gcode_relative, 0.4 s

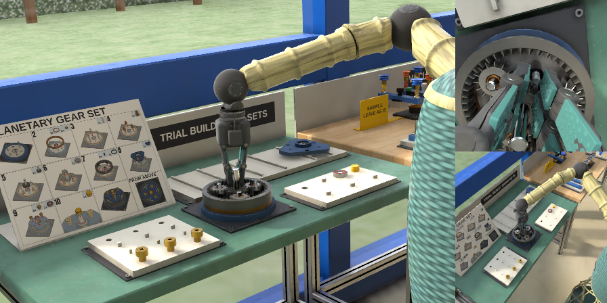R 755 -187 82, 1 1 -100, -71 -70 -2, 15. Camera -224 1076 615, 59 -75 -28, -79 -61 -6

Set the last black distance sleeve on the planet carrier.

G91 G1 X-0.7 Y0.3 Z-5.7 A0.0 B0.0 C0.0 S8.0
